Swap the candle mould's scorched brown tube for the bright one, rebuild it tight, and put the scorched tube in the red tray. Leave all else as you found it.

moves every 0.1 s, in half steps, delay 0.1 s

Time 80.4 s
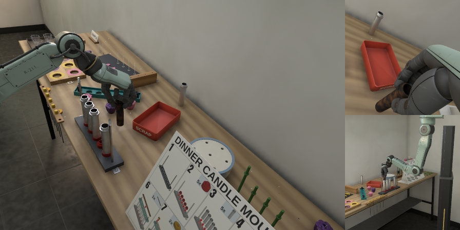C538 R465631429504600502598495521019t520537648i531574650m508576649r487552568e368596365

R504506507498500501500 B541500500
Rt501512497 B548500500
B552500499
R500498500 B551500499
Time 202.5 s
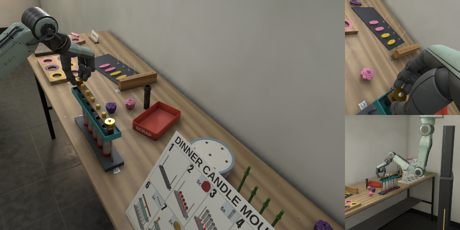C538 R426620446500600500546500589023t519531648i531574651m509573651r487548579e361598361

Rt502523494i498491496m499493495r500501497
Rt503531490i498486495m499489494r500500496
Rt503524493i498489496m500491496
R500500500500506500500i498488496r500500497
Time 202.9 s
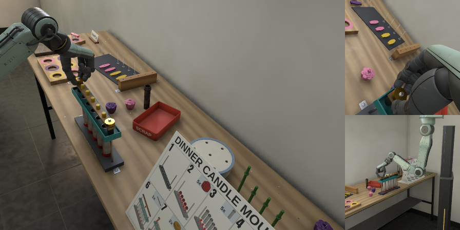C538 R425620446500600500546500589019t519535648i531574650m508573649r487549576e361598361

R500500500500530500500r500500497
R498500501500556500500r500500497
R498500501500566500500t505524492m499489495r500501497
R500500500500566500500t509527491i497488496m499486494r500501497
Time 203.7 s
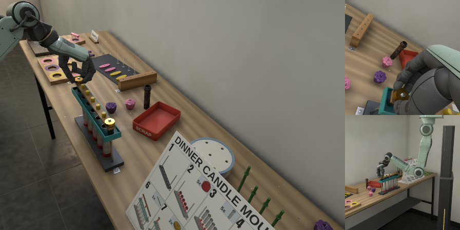C538 R425620447500600500596500529017t514536647i531569649m508576650r486550568e358598364

R503500495498542501500t505508498i499498499m499494498r500500501
Rt505500501i500502501m499499500r500499501
R503500491499502503500t506499501i500503501r500499501
Rt504500500i500503500m499499499
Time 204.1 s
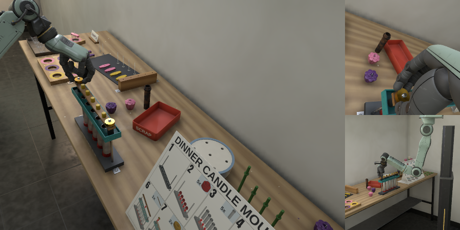C538 R425620447501600501600499504021t513534648i531569649m509579651r486550569e360597370

Rt501500500i500502500m500500499
Rt500499499i500502499m500501499
Rt501497499i499507500m500503499r500499503
Rt503497500i499510501m499503499r500499507
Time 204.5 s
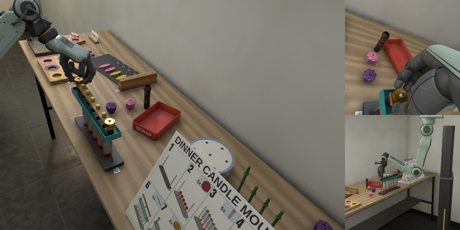C538 R426620446500600500600500504027t516531648i532573649m509581650r486550569e360597370

R499498498i499507501m499501499r500499507
R500482500t502496501i500506501m500503500r500500506
R503464501t501498500r500500504
R518456498500502500500t501495500i500506500m500505500
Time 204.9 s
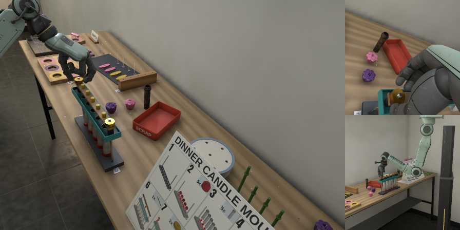C538 R426617446500600500600500504038t519527648i531583650m508584649r487548578e360597370

R540460493498506501500t501495500i500506500m500505500
R566480491500510500500t500497500i500504500
R584504487500514500500
R575518486500512500500
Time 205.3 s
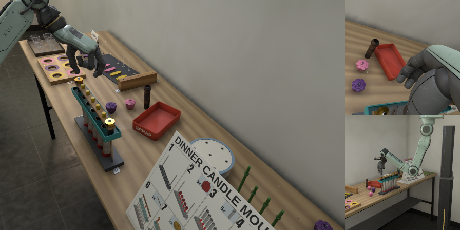C538 R436611445500600500600500498047t519523648i531589650m508589650r487548579e365595376

R554522491499508498500
R528516495
R508506499501502497500
hold
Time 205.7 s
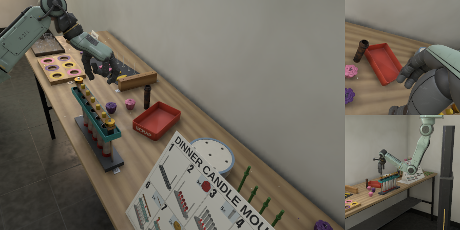C538 R447614443500600500600500493047t519523648i531589650m508589650r487548579e370593378

hold
hold
B506500500
B516500500
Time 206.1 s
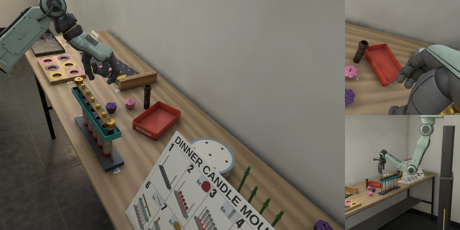C538 R447615443500600500600500493047t519523648i531589650m508589650r487548579e370593377

B528500500
R503504508498500501500 B539500500
B548500500
B552500500
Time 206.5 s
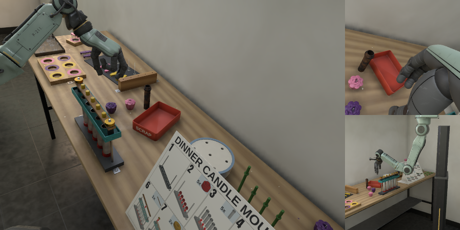C538 R454614454500600500600500493047t519523648i531589650m508589650r487548579e376593387

B554500500
B553500499
B548500499
B541500500
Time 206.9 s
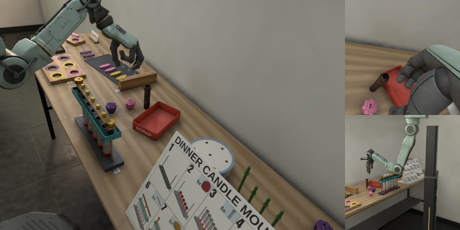C538 R467615475500600500600500492047t519523648i531589650m508589650r487548579e388593407

B533500500
B522500500
hold
hold
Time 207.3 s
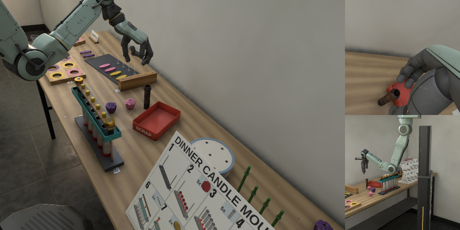C538 R474615486500600500600500492047t519523648i531589650m508589650r487548579e396593420

hold
R499498496
hold
hold
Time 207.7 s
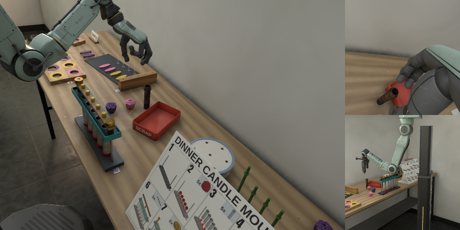C538 R473614485500600500600500492047t519523648i531589650m508589650r487548579e396593420

hold
hold
hold
hold
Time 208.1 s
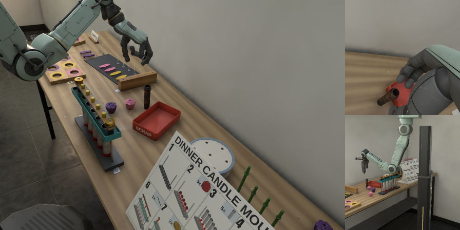C538 R473614485500600500600500492047t519523648i531589650m508589650r487548579e396593420

R515522495500504500500
R531544486499506498500
R544564475499510496500
R553574470501512496500
